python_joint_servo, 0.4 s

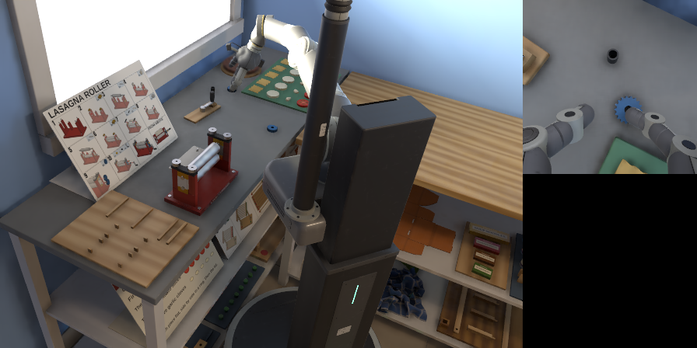R joints 16 77 30 30 -30 80 -6, 874 -13 908, 17 36 -92, 90 -43 0, 37, tips 0 -31 176, 30 125 157, 0 29 178, -30 123 158. Torso joints 778. Base. Camera -829 659 1870, 71 -35 -62, -39 -92 8
arm.servo_j([0.279, 1.340, 0.521, 0.530, -0.517, 1.405, -0.098])
arm.gripper.move(0.037)
arm.move_thumb(0.000, -0.031, 0.176)
arm.move_index(0.030, 0.125, 0.157)
arm.move_middle(0.000, 0.029, 0.178)
arm.move_ring(-0.030, 0.123, 0.158)
torso.move(0.778)
base.move(0.000, 0.000, 0.000)

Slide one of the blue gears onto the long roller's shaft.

arm.servo_j([0.275, 1.355, 0.520, 0.518, -0.515, 1.399, -0.099])
arm.gripper.move(0.038)
arm.move_thumb(0.000, -0.031, 0.175)
arm.move_index(0.030, 0.124, 0.157)
arm.move_ring(-0.030, 0.125, 0.157)
